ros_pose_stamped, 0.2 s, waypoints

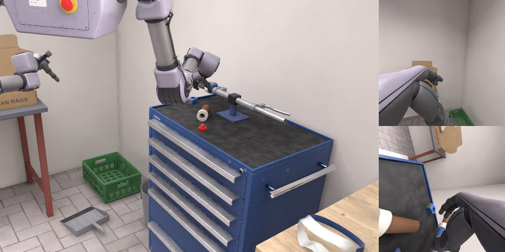R 595 -289 121, 58 -28 -76, 46 89 3, 54, tips 15 12 125, 24 81 125, 5 82 126, -14 82 122, -35 82 110. L 361 317 196, 71 -19 -67, -55 -76 -36, 96, tips 15 12 123, 26 -105 124, 5 -106 125, -16 -106 122, -40 -102 103. Base. Camera -979 -575 638, 89 20 -40, 23 -97 5
right_pose: {position: {x: 0.5953, y: -0.2892, z: 0.1213}, orientation: {x: 0.227, y: 0.911, z: -0.070, w: 0.339}}
right_gripper: {position: 0.0542}
right_thumb: {thumb_x: 0.0151, thumb_y: 0.0123, thumb_z: 0.1246}
right_index: {index_x: 0.0236, index_y: 0.0813, index_z: 0.1252}
right_middle: {middle_x: 0.0050, middle_y: 0.0818, middle_z: 0.1256}
right_ring: {ring_x: -0.0139, ring_y: 0.0815, ring_z: 0.1219}
right_little: {little_x: -0.0353, little_y: 0.0816, little_z: 0.1096}
left_pose: {position: {x: 0.3608, y: 0.3174, z: 0.1962}, orientation: {x: -0.847, y: 0.346, z: -0.401, w: 0.050}}
left_gripper: {position: 0.0960}
left_thumb: {thumb_x: 0.0150, thumb_y: 0.0120, thumb_z: 0.1231}
left_index: {index_x: 0.0259, index_y: -0.1054, index_z: 0.1244}
left_middle: {middle_x: 0.0050, middle_y: -0.1062, middle_z: 0.1253}
left_ring: {ring_x: -0.0161, ring_y: -0.1063, ring_z: 0.1217}
left_little: {little_x: -0.0397, little_y: -0.1020, little_z: 0.1032}
base: {forward: 0.0000, left: 0.0000, turn_left: 0.000}

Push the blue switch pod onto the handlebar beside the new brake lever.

right_pose: {position: {x: 0.6307, y: -0.2401, z: 0.1133}, orientation: {x: 0.187, y: 0.912, z: -0.066, w: 0.360}}
right_gripper: {position: 0.0543}
right_thumb: {thumb_x: 0.0153, thumb_y: 0.0127, thumb_z: 0.1245}
right_index: {index_x: 0.0237, index_y: 0.0814, index_z: 0.1251}
right_middle: {middle_x: 0.0050, middle_y: 0.0824, middle_z: 0.1254}
right_ring: {ring_x: -0.0139, ring_y: 0.0812, ring_z: 0.1219}
right_little: {little_x: -0.0353, little_y: 0.0818, little_z: 0.1096}
left_pose: {position: {x: 0.3611, y: 0.3176, z: 0.1964}, orientation: {x: -0.846, y: 0.347, z: -0.401, w: 0.049}}
base: {forward: 0.0000, left: 0.0001, turn_left: 0.000}
